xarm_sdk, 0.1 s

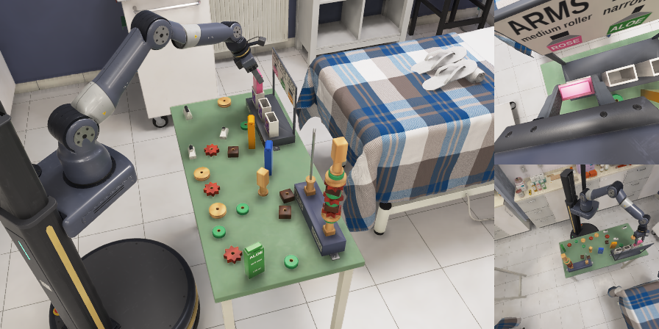R 753 -187 924, 33 -29 -90, -66 -75 0, 51. Base. Camera -528 -1029 1934, 59 42 -69, 55 -83 -4
arm.set_servo_cartesian([752.5, -186.5, 924.4, 179.8, -26.1, -41.4])
arm.set_gripper_position(396)
base.move(0.0, 0.0, 0.0)

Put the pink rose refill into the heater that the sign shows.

arm.set_servo_cartesian([752.1, -186.3, 900.8, 179.8, -26.1, -41.4])
arm.set_gripper_position(369)
base.move(-0.1, -0.1, 0.0)
